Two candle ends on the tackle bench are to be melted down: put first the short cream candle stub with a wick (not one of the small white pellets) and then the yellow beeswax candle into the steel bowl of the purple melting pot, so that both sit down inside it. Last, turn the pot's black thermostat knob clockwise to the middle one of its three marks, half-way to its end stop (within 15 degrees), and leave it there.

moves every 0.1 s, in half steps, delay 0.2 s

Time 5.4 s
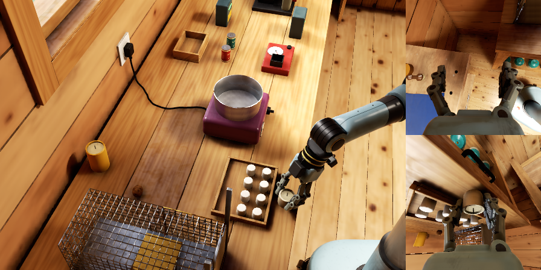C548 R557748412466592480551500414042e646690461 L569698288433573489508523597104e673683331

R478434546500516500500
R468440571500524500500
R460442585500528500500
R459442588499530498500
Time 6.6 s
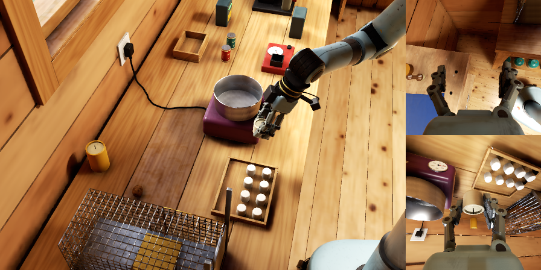C548 R538717452461592498504500400042e620680505 L569698288433573489508523597104e673683331

R457472596502532499500
R457484596502532499500
R456498594500530500500
R460506589500526500500
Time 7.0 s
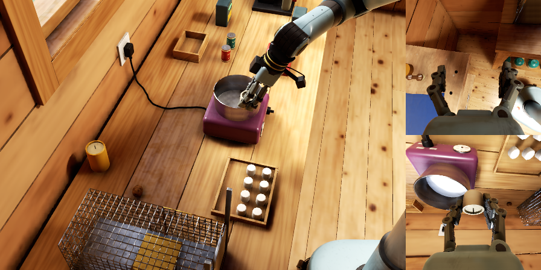C548 R530709472461592507482500402042e607659525 L569698288433573489508523597104e673683331

R468508571500520500500
R480506547501514502500
R490502522501508502500
hold
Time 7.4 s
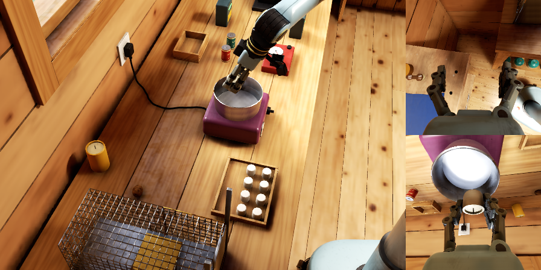C548 R521709490464592514464500407042e601644534 L569698288433573489508523597104e673683331

hold
hold
hold
R503518510
R505540516
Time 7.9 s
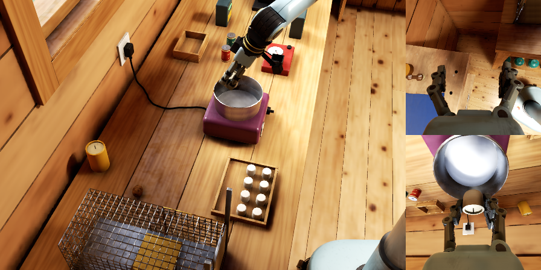C548 R520710493464592516461500408042e601643534 L569698288433573489508523597104e673683331

R504558514
R500564504
R500558500
R501546497
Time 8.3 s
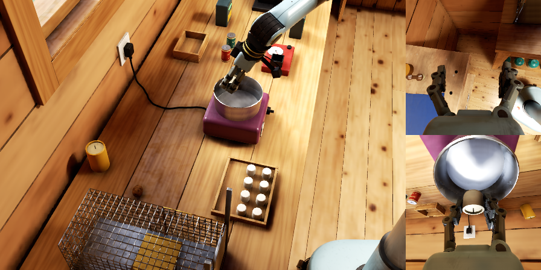C548 R521717495464592516461500408042e604648533 L569698288433573489508523597104e673683331

R502530499
R503518501
R500508500
R500502500498500501511
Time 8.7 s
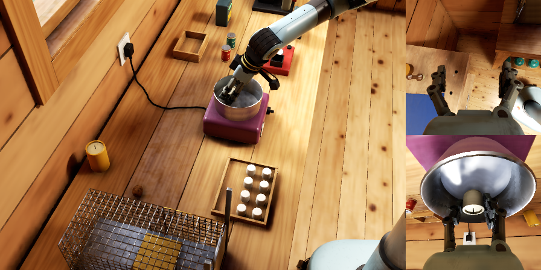C548 R521727495464592516461501408042e607658527 L569698288433573489508523597104e673683331

hold
hold
hold
hold
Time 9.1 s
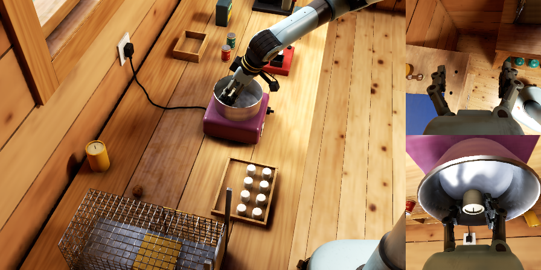C548 R521729495463592515461500408050e608658527 L569698288433573489508523597104e673683331

hold
R505478497
R507454491500500500503 L500500500499500503500
R493436474501496502500 L500500500498500504500
R474432453501494506508 L502500499498500504500
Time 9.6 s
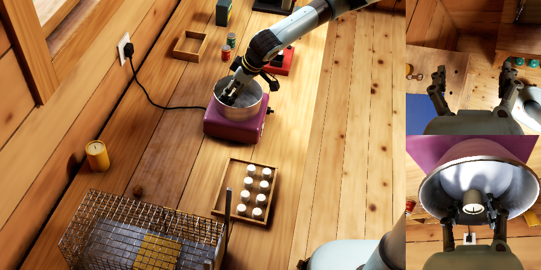C548 R521727495464592515461500408054e608657528 L569698288433573489508523597104e673683331

R451434438503490510500 L500498500497500507500
R437444430503490510505 L499498498497500507500
R425458431503488512500 L500498500495500508500
R417470431503488512505 L500498500495500508500
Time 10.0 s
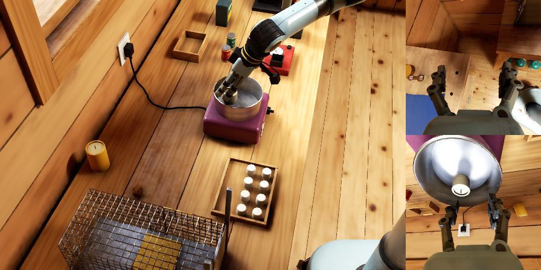C548 R516714487459590515465499406062e603657526 L569698288430571487507525597104e675684331

R412480436503488512500 L500500500496500509500
R408486436503490512505 L499498498495500510500
R407492439504490514500 L499498498495500510500
R406496440504490514504 L500498500495500510500
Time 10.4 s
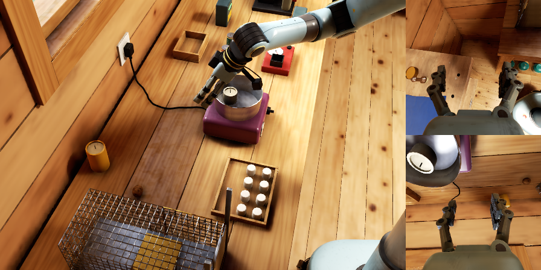C548 R499707473452587512473499404072e595669505 L568698288427566485506528596104e677685333

R407498442502488515500 L500498500496500509500
R406498440502488515505 L500498500495500508500
R405496443503488512500 L500498500495500508500
R407496442503490512504 L500498500495500508500
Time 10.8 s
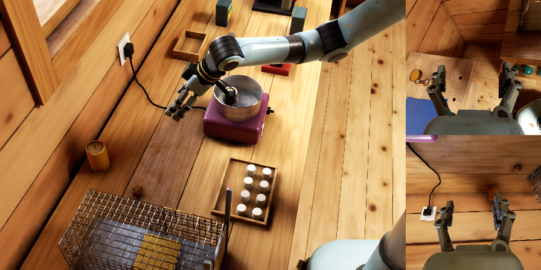C548 R480707460444582510480499402081e585671484 L568698288422561483504532595104e680686334

R408496444501490513500 L500498500497500507500
R414498447501490513500 L500498500497500507500
R433496459502492511500
R455498471502494508500 L503500501499500503500
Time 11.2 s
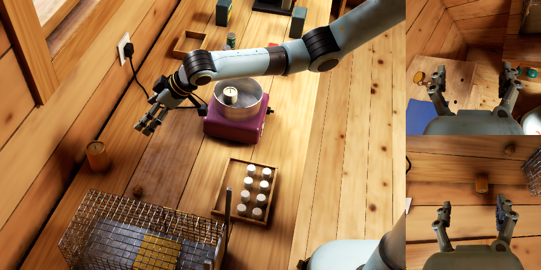C548 R460706448438578507488499401090e572663467 L568697288420556481502535594104e682686335

R479498485
R493498497499498503503
R501500502
hold
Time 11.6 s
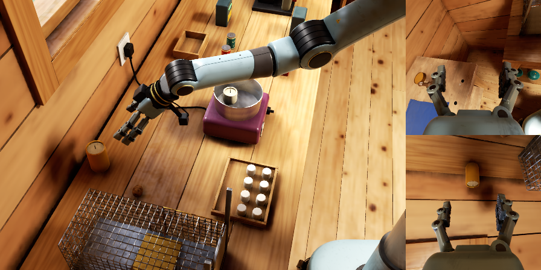C548 R450706441433574505493500400090e564653457 L568698288418554480501536593104e683687336

hold
hold
hold
hold
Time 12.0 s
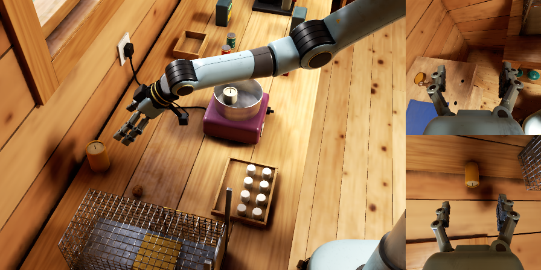C548 R450706441433574505493500400093e565653458 L568697288418554480501536593104e683687335

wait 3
L500498500
R501498502e501508502 Le499508498
Re501514502
Re501518502 Le498514497
R500496500e501518502 Le497516495
Re501522502 Le497518495
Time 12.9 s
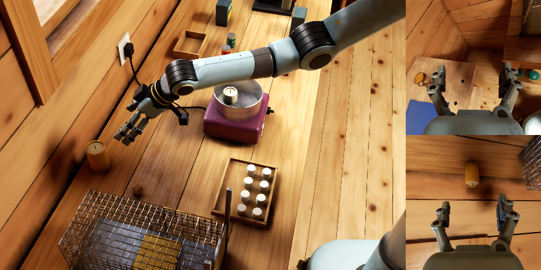C548 R450706441433574505493500400093e565655458 L568697288418554480501536593104e683688335

Re499524503 Le496520493
Re499524503 Le496522493
R502498499e499526503 Le495524491
Re499530503 L500496500e494526490
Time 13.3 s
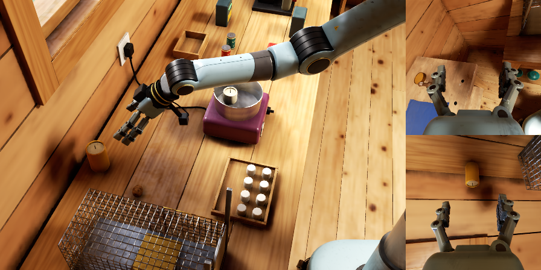C548 R450706441433574505493500400093e565659459 L568697288418554480501536593104e682691334

Re499530503 Le491528489
Re498532504 Le491530489
Re497532502 Le490530487
Re497534502 Le489532486
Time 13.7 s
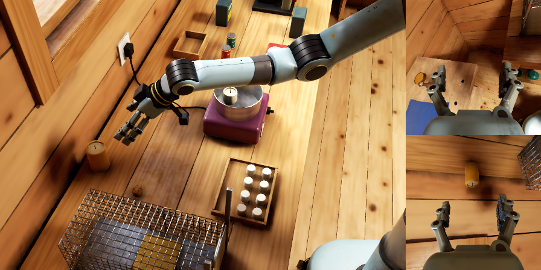C548 R450706441433574505493500400093e565665460 L568697288418554480501536593104e681696332

Re495534503 Le489534486
Re494536501 Le486534485
Re494534501 Le485534483
Re493534500 Le485534483
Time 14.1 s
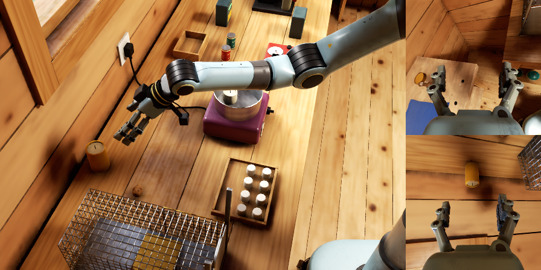C548 R450706441433574505493500400093e564672460 L568697288418554480501536593104e679703330

R501498502e493534500 Le485534483
R503498501e493534500 Le482532483
Re492532498 Le482532483
Re490530499 Le481532484
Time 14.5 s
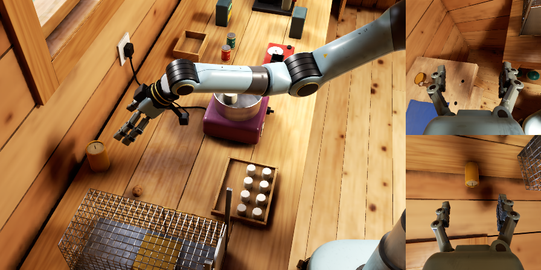C548 R450706441433574505493500400093e563680461 L568697288418554480501536593104e676710326

Re490530499 Le480530482
Re489530497 Le480530482
Re489530497 Le480530482
Re489528497 Le477528481
